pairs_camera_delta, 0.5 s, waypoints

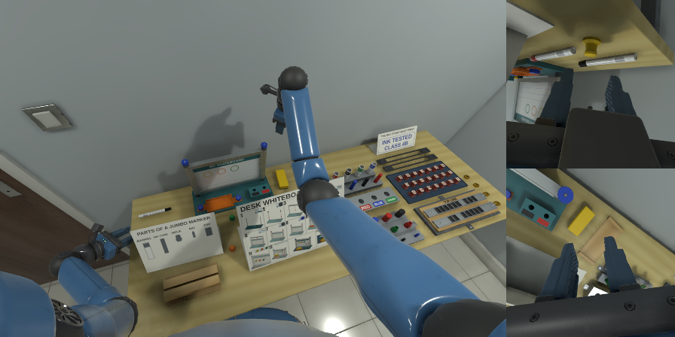R 106 -155 790, 0 36 93, 48 -82 32, 33. L -494 264 869, 39 -15 91, -85 -45 29, 40. Base. Head 0 52. Camera 918, 0 -62 -78

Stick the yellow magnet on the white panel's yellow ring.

R: position x=+0 y=+0 z=+0 | L: position x=-2 y=+17 z=+2 rotation rx=-1.4 ry=-0.5 rz=-4.8 | base forward=+0 left=+0 turn_left=+0.0 | head pan=+0.1 tilt=+0.1
